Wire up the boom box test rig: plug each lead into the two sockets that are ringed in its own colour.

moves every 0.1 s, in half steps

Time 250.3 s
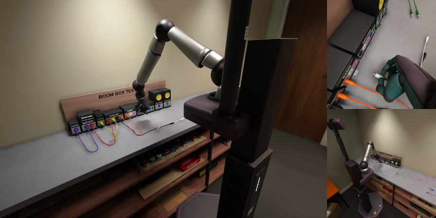C523 R447609497445584504573545552000t518537606i519556609m506545563r490543556l478542551e502481450

R433582519493498504500e466596543
R450566524
R467548522
R482528514
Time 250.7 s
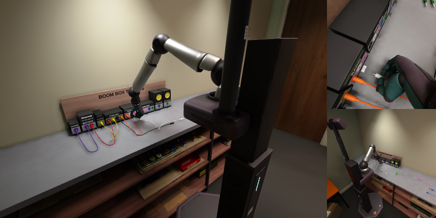C523 R438620500445583502572547552000t518537606i519556608m506545563r490543556l478542551e497495456

Rt503523484i506476479m500500499
Rt502519488i505479483m500501498r499501499l500501499
Rt501515491i504482487r499501498
Rt501512493i503486489r500501499
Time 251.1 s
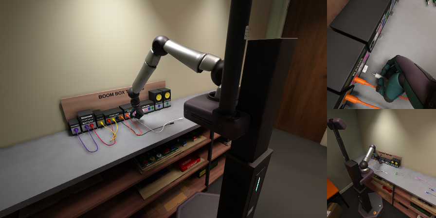C523 R437621501444583502572547552000t518536606i519555608m506546561r489544554l478543550e496498457

Rm500500501
hold
hold
R506498502
Rt501512494m500499501r500499501l500499501
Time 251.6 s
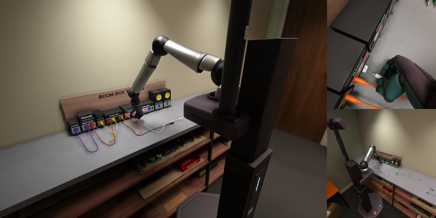C523 R437621501444583502572547552000t518536606i519555608m506546562r490544555l478543550e496497457

hold
hold
hold
hold
R495496509498498499500
